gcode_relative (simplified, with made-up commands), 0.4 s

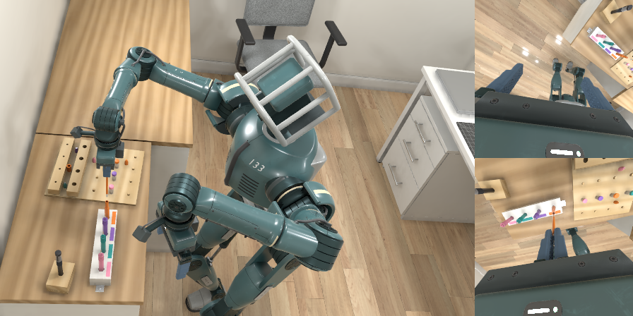R 468 -154 268, 0 0 -100, -36 -93 0, 4. L 440 254 450, 0 0 -100, 0 -100 0, 110. Base. Camera 734 791 1428, -41 -55 -72, -89 42 19

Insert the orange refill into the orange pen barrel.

T1 G91 G1 X-0.7 Y0.2 Z-18.6 A0.0 B0.0 C0.0 S0.3
